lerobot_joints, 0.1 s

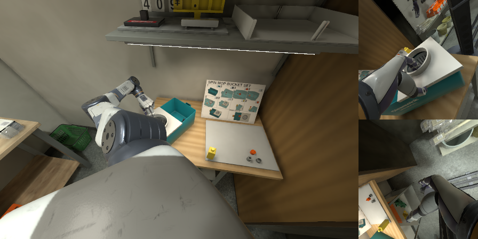R joints -33 22 41 132 -112 92 -89, 304 -328 214, 33 86 -40, 19 -47 -86, 96, tips 15 -12 123, 21 106 124, 4 106 125, -13 107 122, -28 104 102. L joints -42 58 47 56 111 -107 -123, 164 644 167, 5 -21 -98, -32 92 -21, 52, tips 16 -11 124, 24 -77 125, 7 -78 125, -10 -43 56, -22 -42 51. Torso joints 864. Base. Head 62 49. Camera 87 69 752, 31 58 -76, 88 -47 0
{"right_j1.pos": -33.2, "right_j2.pos": 21.9, "right_j3.pos": 40.7, "right_j4.pos": 131.9, "right_j5.pos": -112.4, "right_j6.pos": 92.2, "right_j7.pos": -88.9, "right_grip.pos": 100, "right_thumb_x.pos": 15.0, "right_thumb_y.pos": -11.9, "right_thumb_z.pos": 123.1, "right_index_x.pos": 21.1, "right_index_y.pos": 105.6, "right_index_z.pos": 124.2, "right_middle_x.pos": 4.0, "right_middle_y.pos": 106.2, "right_middle_z.pos": 125.3, "right_ring_x.pos": -12.5, "right_ring_y.pos": 106.7, "right_ring_z.pos": 121.6, "right_little_x.pos": -28.1, "right_little_y.pos": 104.4, "right_little_z.pos": 102.2, "left_j1.pos": -42.3, "left_j2.pos": 58.4, "left_j3.pos": 46.5, "left_j4.pos": 56.0, "left_j5.pos": 110.5, "left_j6.pos": -107.0, "left_j7.pos": -123.4, "left_grip.pos": 54, "left_thumb_x.pos": 15.9, "left_thumb_y.pos": -10.6, "left_thumb_z.pos": 124.2, "left_index_x.pos": 23.6, "left_index_y.pos": -77.5, "left_index_z.pos": 125.0, "left_middle_x.pos": 7.1, "left_middle_y.pos": -77.7, "left_middle_z.pos": 124.7, "left_ring_x.pos": -10.4, "left_ring_y.pos": -43.1, "left_ring_z.pos": 55.8, "left_little_x.pos": -22.2, "left_little_y.pos": -42.1, "left_little_z.pos": 50.8, "t1.pos": 864.0, "forward.pos": 0.0, "left.pos": 0.0, "turn_left.pos": 0.0, "pan.pos": 62.0, "tilt.pos": 49.1}

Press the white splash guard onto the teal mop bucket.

{"right_j1.pos": -33.2, "right_j2.pos": 21.8, "right_j3.pos": 40.7, "right_j4.pos": 131.9, "right_j5.pos": -112.4, "right_j6.pos": 92.2, "right_j7.pos": -88.9, "right_grip.pos": 100, "right_thumb_x.pos": 14.9, "right_thumb_y.pos": -11.9, "right_thumb_z.pos": 123.1, "right_index_x.pos": 21.1, "right_index_y.pos": 105.6, "right_index_z.pos": 124.3, "right_middle_x.pos": 3.9, "right_middle_y.pos": 106.2, "right_middle_z.pos": 125.3, "right_ring_x.pos": -12.6, "right_ring_y.pos": 106.7, "right_ring_z.pos": 121.6, "right_little_x.pos": -28.1, "right_little_y.pos": 104.3, "right_little_z.pos": 102.2, "left_j1.pos": -43.2, "left_j2.pos": 58.4, "left_j3.pos": 48.0, "left_j4.pos": 57.1, "left_j5.pos": 110.8, "left_j6.pos": -107.5, "left_j7.pos": -122.3, "left_grip.pos": 74, "left_thumb_x.pos": 15.4, "left_thumb_y.pos": -2.7, "left_thumb_z.pos": 123.7, "left_index_x.pos": 23.6, "left_index_y.pos": -88.6, "left_index_z.pos": 125.0, "left_middle_x.pos": 6.1, "left_middle_y.pos": -88.7, "left_middle_z.pos": 124.7, "left_ring_x.pos": -10.4, "left_ring_y.pos": -41.6, "left_ring_z.pos": 59.3, "left_little_x.pos": -21.7, "left_little_y.pos": -40.6, "left_little_z.pos": 53.8, "t1.pos": 864.0, "forward.pos": 0.0, "left.pos": 0.1, "turn_left.pos": 0.0, "pan.pos": 61.9, "tilt.pos": 49.1}
